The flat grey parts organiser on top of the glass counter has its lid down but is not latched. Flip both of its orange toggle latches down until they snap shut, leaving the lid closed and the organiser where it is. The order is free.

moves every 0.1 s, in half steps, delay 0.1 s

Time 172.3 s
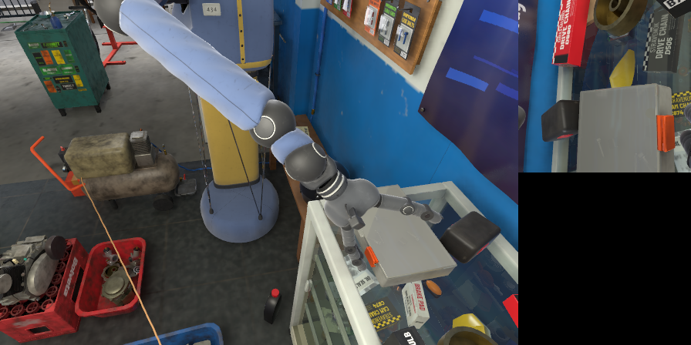C543 R564629341573565479433574492152t500408677i515590678m485591678e421536431

R464428497
R472426496
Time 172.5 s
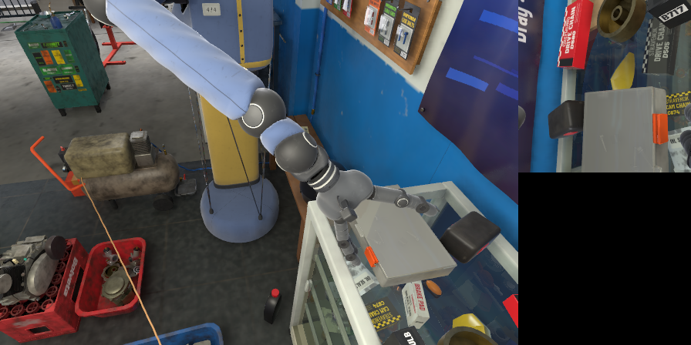C543 R559622340574564479433574492152t500408677i515590678m485591678e417531431

R483436499
R487450500
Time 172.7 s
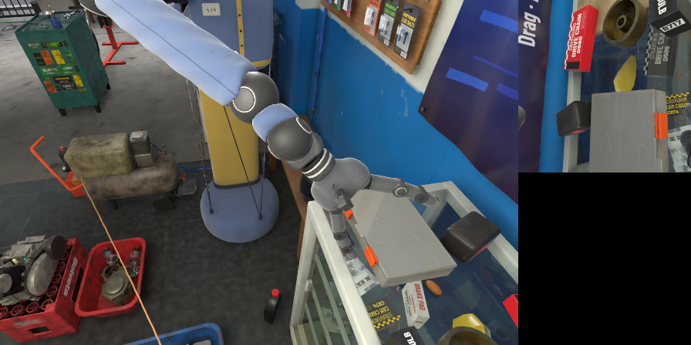C543 R556614340573565479433574492152t500408677i515590678m485591678e414526432

R495472503
hold
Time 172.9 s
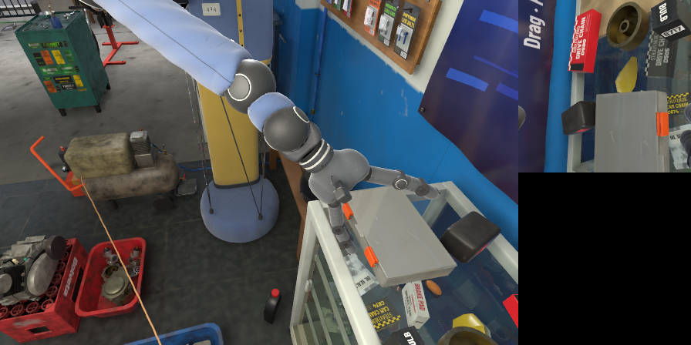C543 R556611340573565479433574492152t500408677i515590678m485591678e413524432

hold
R503498502
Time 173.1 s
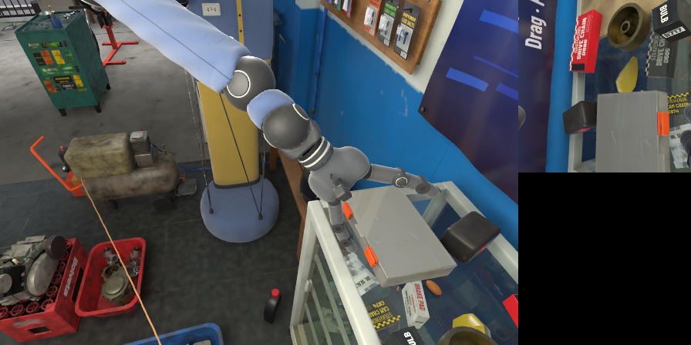C543 R556612340573565479433574492152t500408677i515590678m485591678e413524432

hold
R502496504
hold
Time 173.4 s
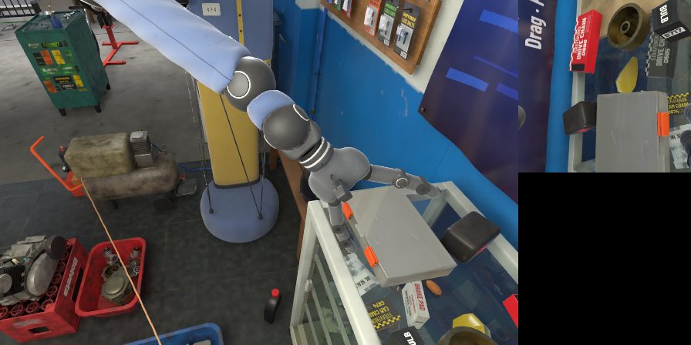C543 R556611340573565479433574492152t500408677i515590678m485591678e413524432

R502494504
hold
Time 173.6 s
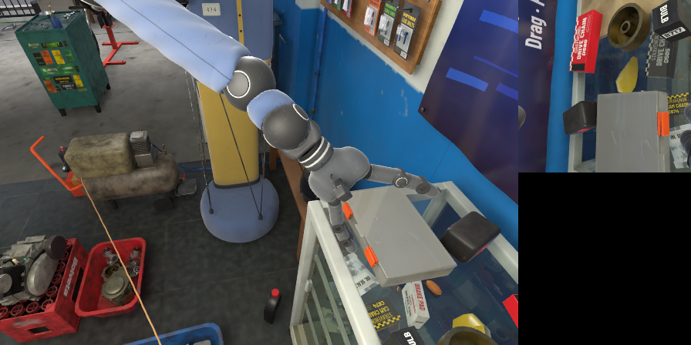C543 R556611340573565479433574492152t500408677i515590678m485591678e413524432

hold
R502498504
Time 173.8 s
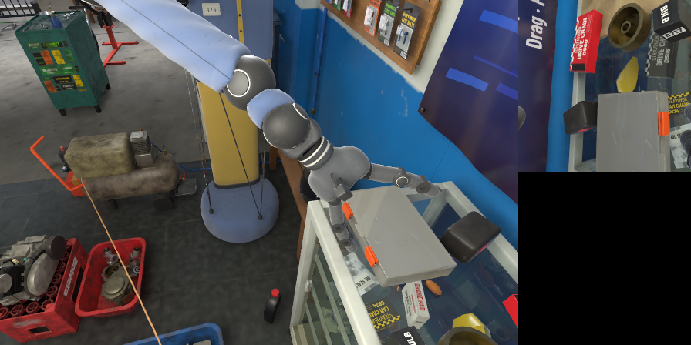C543 R556611340573565479433574492152t500408677i515590678m485591678e413524432

hold
hold
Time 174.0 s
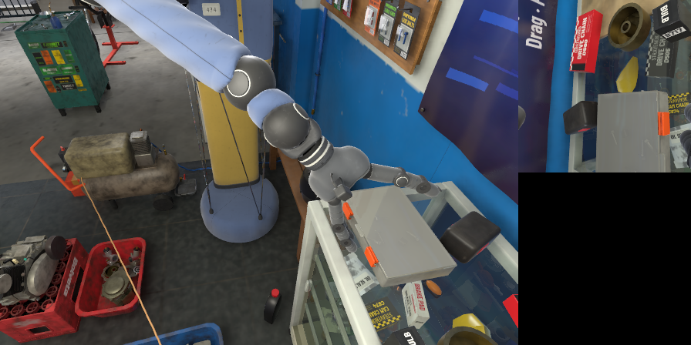C543 R556611340573565480433574492152t500408677i515590678m485591678e413524432

hold
hold
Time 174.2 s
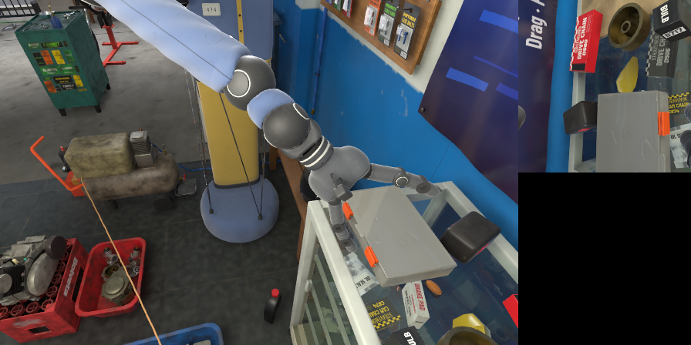C543 R556611340573565480433574492152t500408677i515590678m485591678e413524432

hold
hold
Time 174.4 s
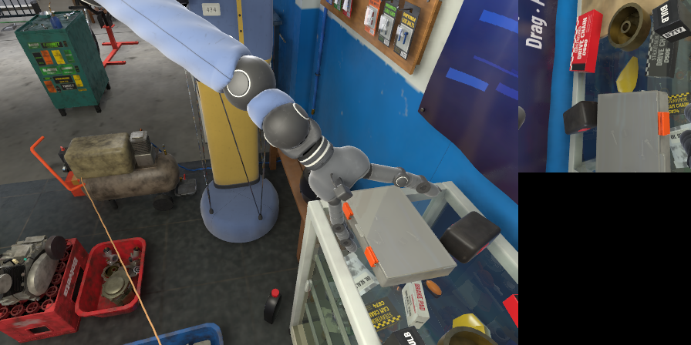C543 R556611340573565480433574492152t500408677i515590678m485591678e413524432

done
